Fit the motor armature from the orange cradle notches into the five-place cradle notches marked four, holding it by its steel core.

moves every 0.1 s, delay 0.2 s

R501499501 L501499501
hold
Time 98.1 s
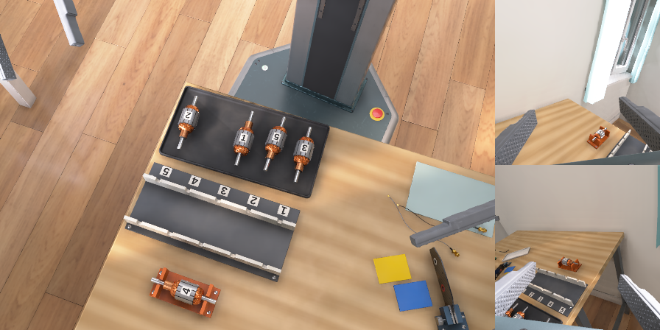C569 R422667358534536413411542483128e415705471 L556653268407518469464467587128e649704336

hold
R500499501
L500499501
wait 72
L496501502499501499497
L490503503498502497490
L478508505497505493500
L467512506495508490489
L459517507494510486500
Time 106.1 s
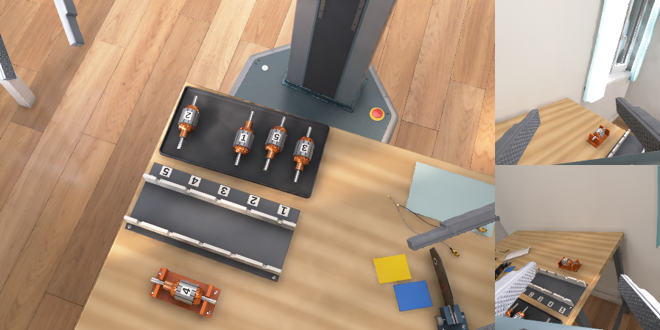C569 R422667358534536413411542483128e415705471 L554654268407520470465469588118e649704336

L455520508492512483488
L456522509492513482500
L458523509491514481488e472481467
L460524509491514481500
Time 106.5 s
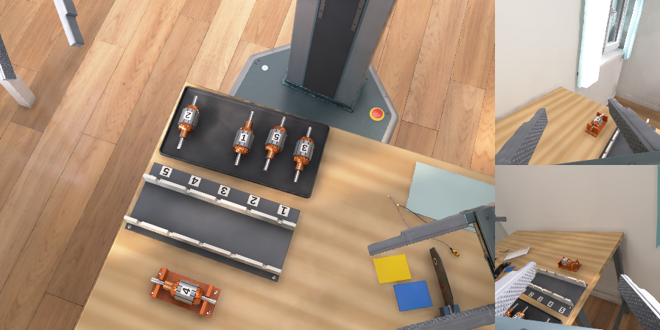C569 R422667358534536413411542483128e415705471 L540660270408533479471480594095e645699328

L461525509491514481490
L462525508491514480500
R501499501 L464525508491514480491
L465526507491513480500
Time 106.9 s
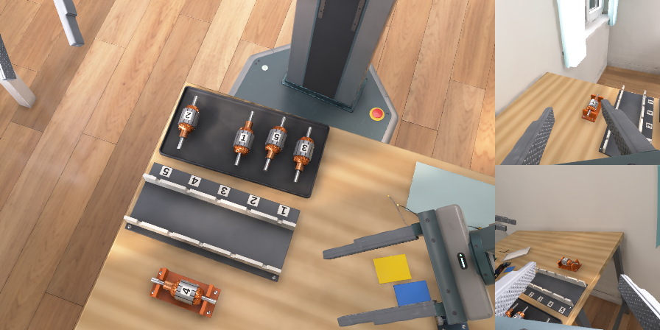C569 R422667358534536413411542483128e415705471 L527668272414550489484495599073e636693318

L465527507491513481500
L465528507491513481500
L464530507491514481500
L462532507491514481500
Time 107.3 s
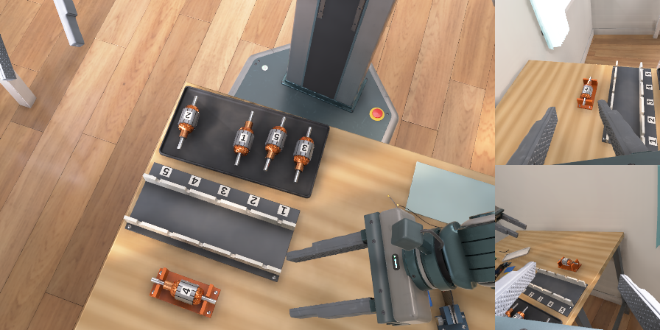C569 R422667358534536413411542483128e415705471 L515677274426567495500506600064e624687309

L460535506491514481500
L457539506491513482500
L455543506492512483500e441494495
L455545506493510486500
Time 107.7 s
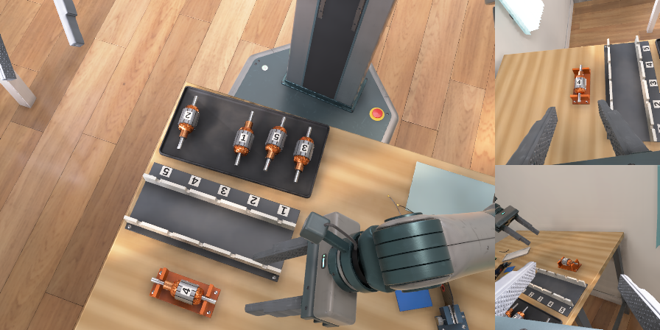C569 R422667358534536413411542483128e415705471 L502688276442581499518514597064e609682303

L457545505495507489500
L464541504496504493500
L471536503
L481527502499501499500
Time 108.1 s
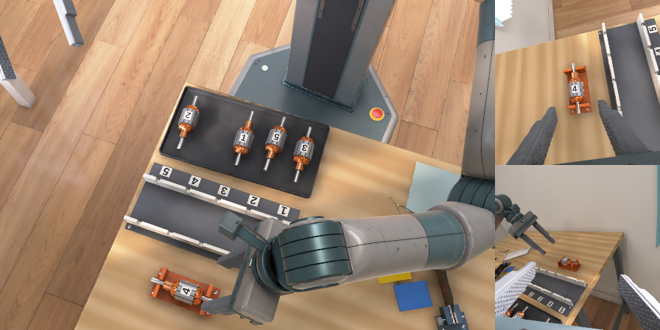C569 R422667358534536413411542483128e415705471 L487703278455589499531517594064e591680302

L488519501
L495510500
hold
hold
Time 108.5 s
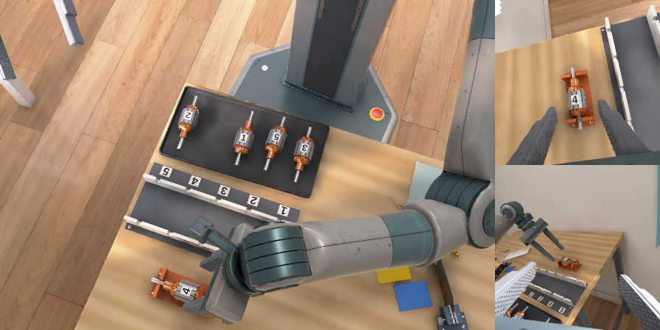C569 R422667358534536413411542483128e415705471 L480712278457590499533517593064e584683304

hold
hold
hold
L502498501
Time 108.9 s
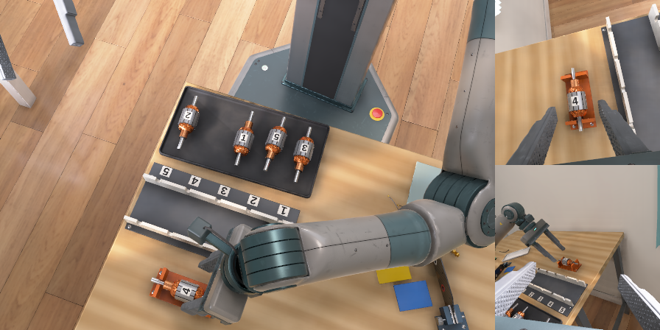C569 R422667358534536413411542483128e415705471 L479713278457590499533517593064e584683304

hold
L502498501
hold
hold
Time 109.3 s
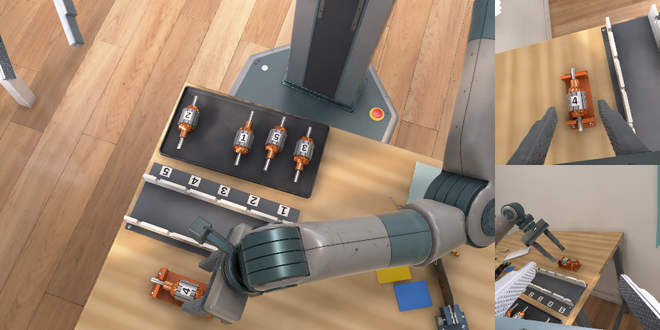C569 R422667358534536413411542483128e415705471 L480713278457590498533517593064e584683304

hold
hold
hold
hold
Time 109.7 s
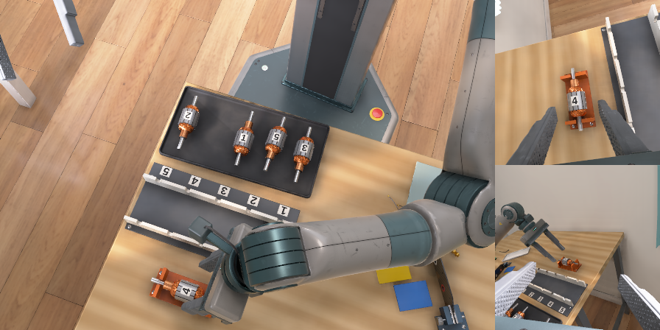C569 R422667358534536413411542483128e415705471 L480713278457590499533517593064e584683304

hold
L499504500499500500485
L496510500
L491520500
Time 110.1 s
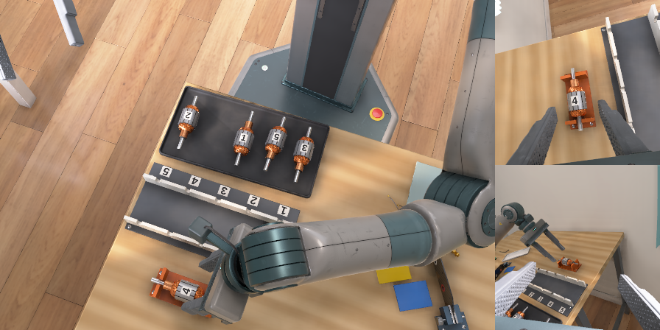C569 R422667358534536413411542483128e415705471 L480713278457590498533517593064e584683304

L488526499
L488528499
L490524500
L493518500
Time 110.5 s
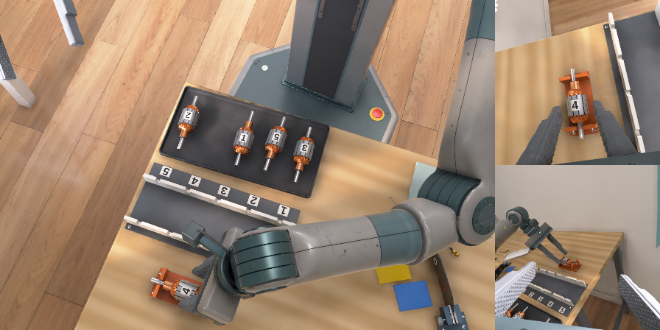C569 R422667358534536413411542483128e415705471 L476720278457590498533518593049e582685305

L495512500
Le494505504
hold
hold
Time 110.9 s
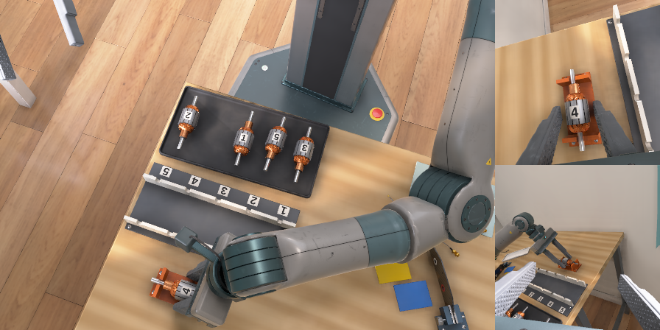C569 R422667358534536413411542483128e415705471 L474726278457590498533518593049e580687307

L501499501500500500460
L501499501500500500460
L501499501500500500463
hold
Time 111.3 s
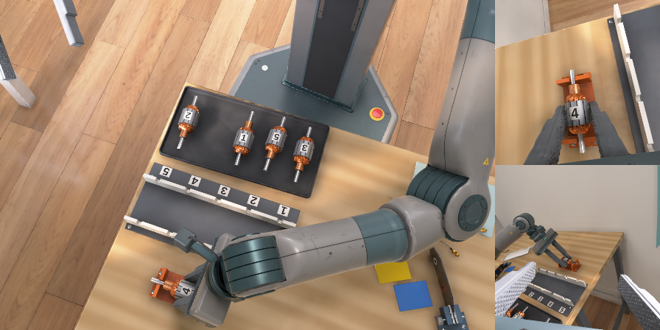C569 R422667358534536413411542483128e415705471 L473726278457590498533518593034e579688308

hold
hold
hold
L501495501
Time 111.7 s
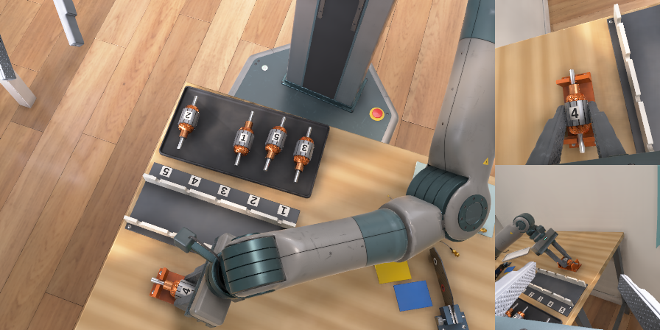C569 R422667358534536413411542483128e415705471 L473726278457590498533518593034e579688308

L501491501
L501484500
L501478501500499500500
L501474505501493500500
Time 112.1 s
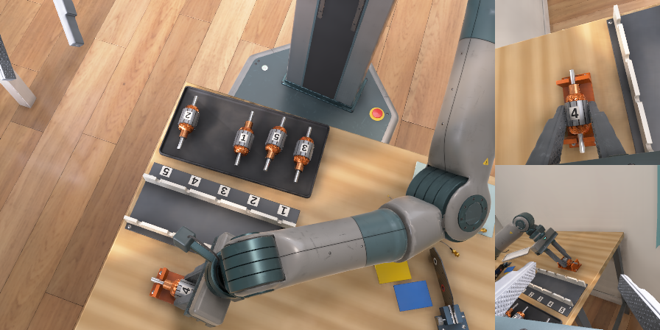C569 R422667358534536413411542483128e415705471 L473725278458591498533517593034e579688308

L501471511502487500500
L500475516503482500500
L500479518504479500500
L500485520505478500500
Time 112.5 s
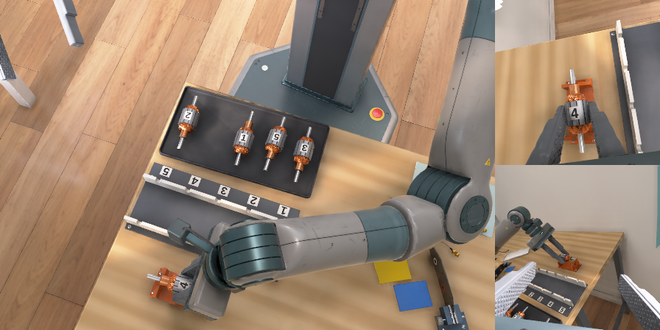C569 R422667358534536413411542483128e415705471 L473717280458591495525516596034e578685307

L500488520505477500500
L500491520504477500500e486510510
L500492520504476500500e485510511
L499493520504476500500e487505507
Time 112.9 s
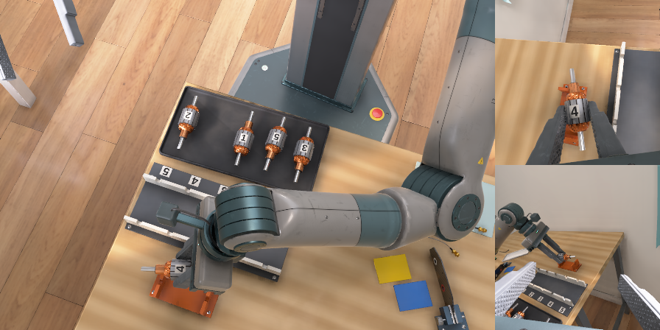C569 R422667358534536413411542483128e415705471 L473713286460591490500511599034e576687308

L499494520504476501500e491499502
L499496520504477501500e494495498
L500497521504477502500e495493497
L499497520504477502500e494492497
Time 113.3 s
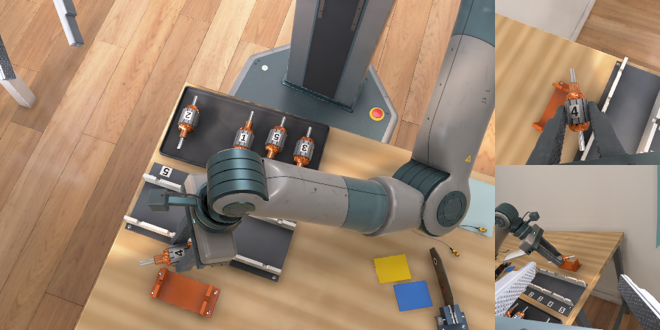C569 R422667358534536413411542483128e415705471 L472711292464592483473507596034e572689310

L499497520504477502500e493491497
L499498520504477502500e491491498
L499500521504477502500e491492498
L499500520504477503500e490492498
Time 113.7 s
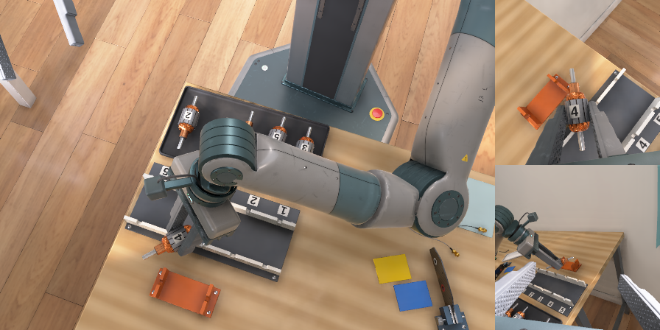C569 R422667358534536413411542483128e415705471 L472711299467592478449502586034e570686309

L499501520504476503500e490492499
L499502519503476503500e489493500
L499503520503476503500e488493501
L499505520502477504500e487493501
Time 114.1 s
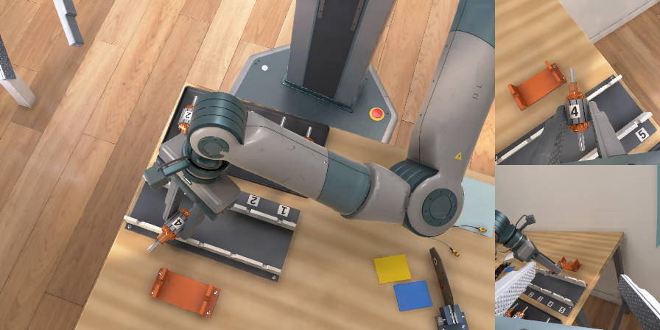C569 R422667358534536413411542483128e415705471 L471711305471592474428497569034e567684309

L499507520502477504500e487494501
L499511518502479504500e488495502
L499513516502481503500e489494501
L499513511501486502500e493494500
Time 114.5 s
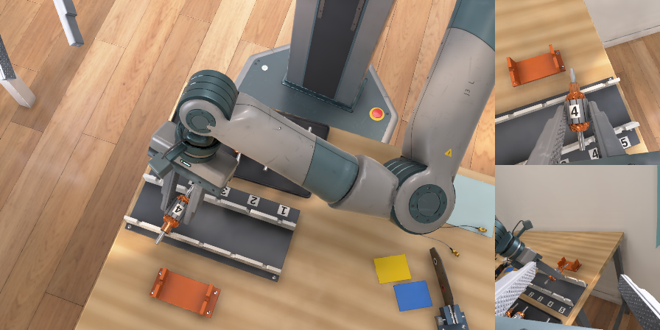C569 R422667358534536413411542483128e415705471 L470714311475592469412492548034e563682309

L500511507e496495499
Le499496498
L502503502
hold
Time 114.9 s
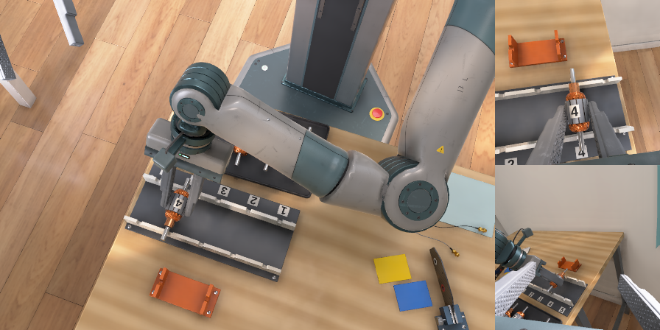C569 R422667358534536413411542483128e415705471 L469718315478591466407490534034e561680309

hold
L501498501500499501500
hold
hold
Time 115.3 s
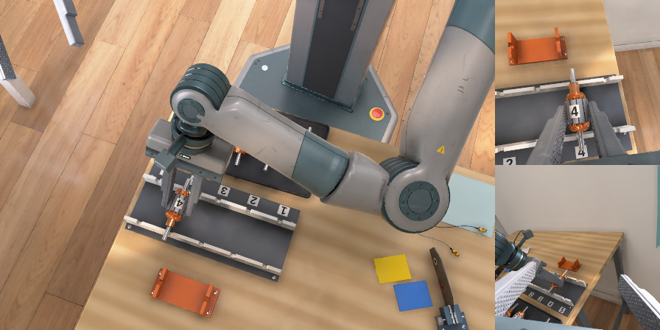C569 R422667358534536413411542483128e415705471 L469719315478591466406490534034e561680309

L502498500500500500500
hold
hold
hold
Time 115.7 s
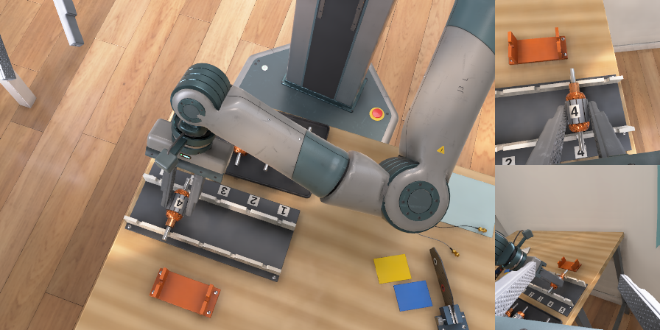C569 R422667358534536413411542483128e415705471 L469719315478591466406489533034e561680309

hold
hold
hold
hold
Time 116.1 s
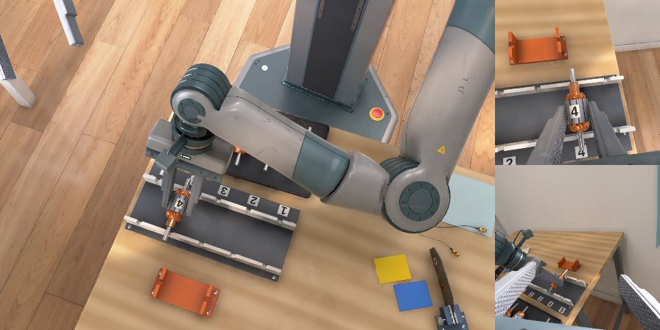C569 R422667358534536413411542483128e415705471 L470719315478592466406490533034e561680309

hold
hold
hold
hold
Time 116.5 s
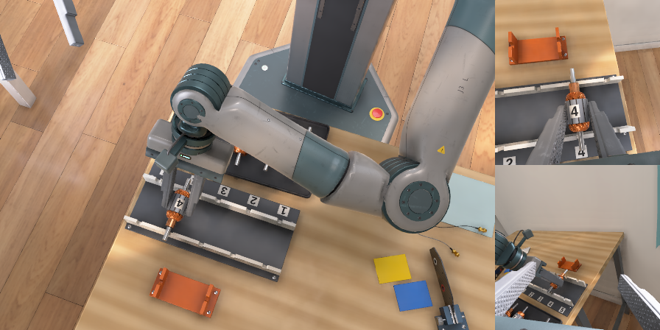C569 R422667358534536413411542483128e415705471 L470719315478592466406490533034e561680309

hold
L501499501
L501501501e500496498
L501503502e501495497
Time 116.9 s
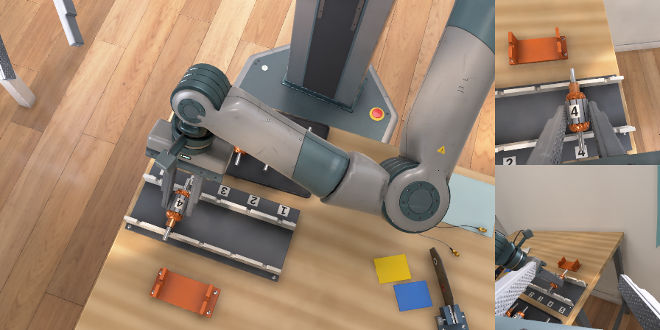C569 R422667358534536413411542483128e415705471 L470719315478592466406490533034e561680309

L502504502e501492495
L502505502e501491495
L502505502e501490495
L502506502e501491495
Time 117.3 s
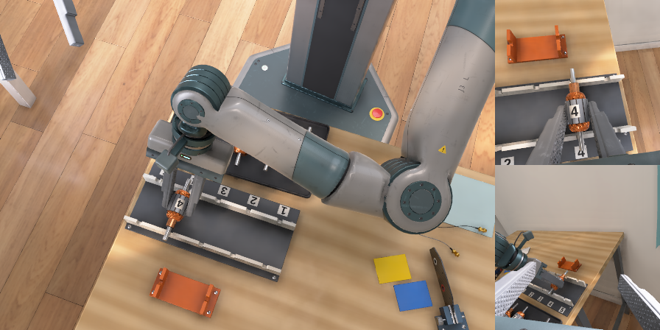C569 R422667358534536413411542483128e415705471 L469721315478591466406490533034e561679308

L502505501e501491495
L501505501e500492496
L501505501e500495498
L502506501
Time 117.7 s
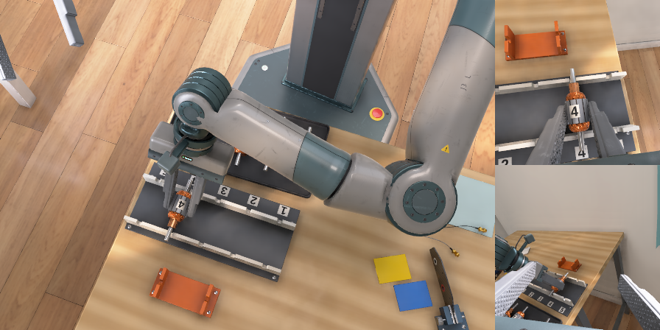C569 R422667358534536413411542483128e415705471 L470723315478591466406490533034e562676306

L502506501
L501505500
L501503500
hold
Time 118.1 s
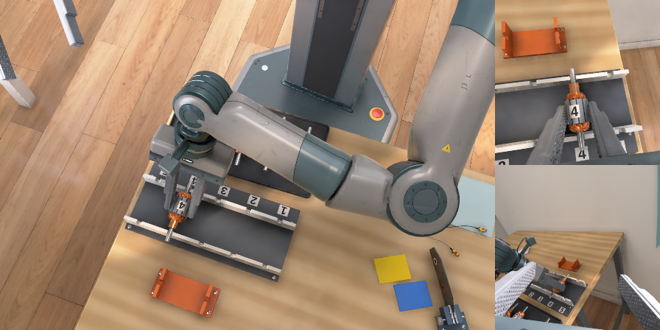C569 R422667358534536413411542483128e415705471 L470725316478592466406490533034e562675306

hold
L501500501500500500500
L501498500
hold
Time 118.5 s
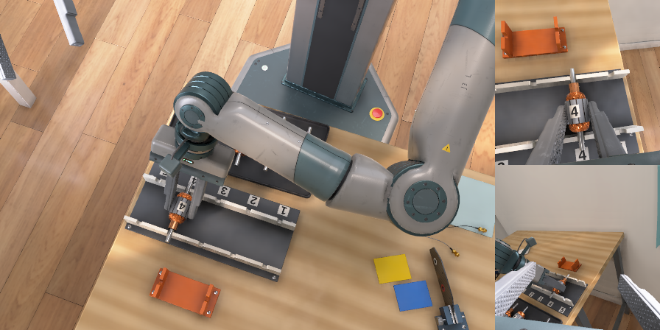C569 R422667358534536413411542483128e415705471 L470726315478591466406490533034e562675306

hold
hold
L501499500500500500516
hold
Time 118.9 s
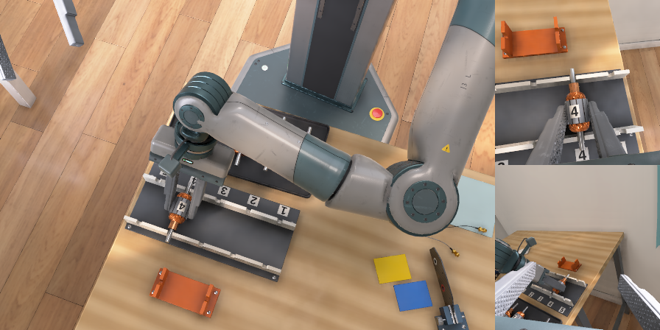C569 R422667358534536413411542483128e415705471 L470726315478591466406490533034e562675306

L501499501
hold
hold
L502497502
